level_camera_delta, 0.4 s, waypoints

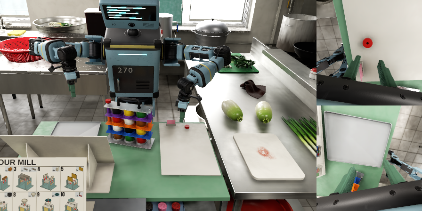R -436 625 1287, -1 100 0, -42 -1 91, 66. L 162 803 1344, -1 100 1, -26 1 -96, 42. Base. Camera 1733, 1 47 88, 100 -3 0

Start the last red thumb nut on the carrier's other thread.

R500499500 L533527505500482499500 B500500500
